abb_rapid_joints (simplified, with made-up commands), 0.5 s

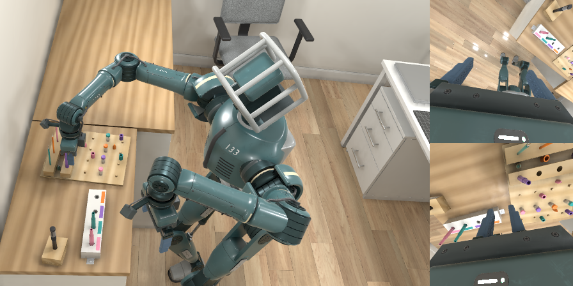R joints 89 44 -89 85 -90 90 -115, 527 -246 170, 0 0 -100, -40 -92 0, 30. L joints 148 39 -125 84 -49 101 -144, 440 253 451, 0 0 -100, 0 -100 0, 110. Torso joints 403. Base. Camera 734 791 1428, -41 -55 -72, -89 42 19
T_ROB_R: MoveAbsJ [89.5,43.7,-89.3,84.8,-90.2,90.3,-115.1], v10, fine, tool0;
T_ROB_R: g_MoveTo 29.8;
T_ROB_L: MoveAbsJ [147.9,38.8,-124.9,83.9,-49.0,101.5,-144.5], v10, fine, tool0;
T_ROB_L: g_MoveTo 110.0;
Set_torso [403.4];
Set_base [0.0,0.0,0.0];

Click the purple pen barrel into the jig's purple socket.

T_ROB_R: MoveAbsJ [88.6,50.0,-91.7,80.5,-90.5,87.3,-124.5], v200, fine, tool0;
T_ROB_L: MoveAbsJ [147.9,38.8,-124.9,84.0,-49.0,101.4,-144.5], v10, fine, tool0;
Set_base [-0.2,-0.2,0.0];
